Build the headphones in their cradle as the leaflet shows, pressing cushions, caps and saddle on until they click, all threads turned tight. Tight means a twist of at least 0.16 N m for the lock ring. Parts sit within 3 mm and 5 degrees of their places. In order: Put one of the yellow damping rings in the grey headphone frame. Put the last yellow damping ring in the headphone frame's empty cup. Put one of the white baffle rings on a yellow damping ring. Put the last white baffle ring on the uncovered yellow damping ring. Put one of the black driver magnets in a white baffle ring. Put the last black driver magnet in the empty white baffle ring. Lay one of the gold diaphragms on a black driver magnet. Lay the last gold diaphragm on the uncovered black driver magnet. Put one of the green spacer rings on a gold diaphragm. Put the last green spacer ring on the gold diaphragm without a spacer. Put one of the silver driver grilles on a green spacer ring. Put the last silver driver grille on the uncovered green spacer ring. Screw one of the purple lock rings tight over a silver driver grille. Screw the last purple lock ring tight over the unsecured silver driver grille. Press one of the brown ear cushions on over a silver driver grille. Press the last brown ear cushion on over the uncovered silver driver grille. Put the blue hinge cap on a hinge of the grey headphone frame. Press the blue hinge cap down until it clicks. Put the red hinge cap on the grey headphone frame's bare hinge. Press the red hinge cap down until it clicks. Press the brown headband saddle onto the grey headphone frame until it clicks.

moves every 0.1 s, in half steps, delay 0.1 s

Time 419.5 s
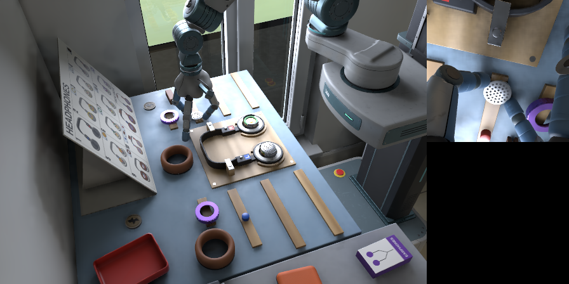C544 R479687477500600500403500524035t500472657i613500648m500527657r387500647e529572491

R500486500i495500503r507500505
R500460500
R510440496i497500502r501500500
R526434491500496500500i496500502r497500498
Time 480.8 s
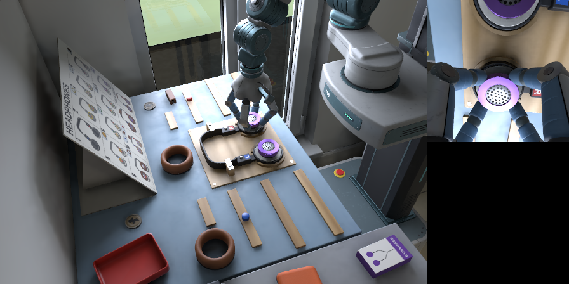C544 R520682463501600500411501546050t500466657i535500657m500535657r466500657e560564491

R498500500500614502500e510504502
R498500500500612502500
R498500500500612500500
R498500500500608500500e508508500
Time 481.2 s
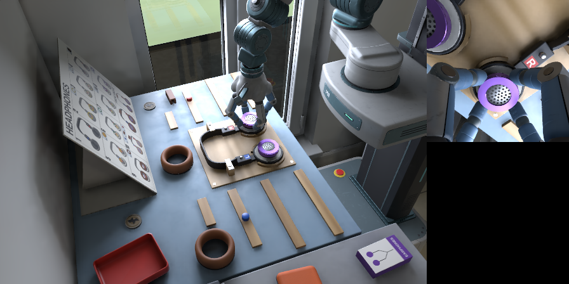C544 R520682463500600500474500596050t500466657i535500657m500535657r466500657e561565491

R498498500500588500500
R498498500500564502500
R498500500500550500500
R498498502500544500500
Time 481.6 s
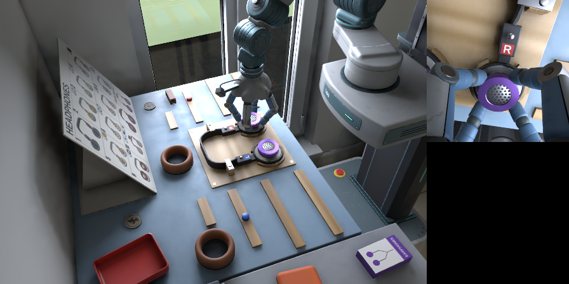C544 R520682463500600500531500595050t500466657i535500657m500535657r466500657e562566491

R498498502500530500500
hold
hold
hold
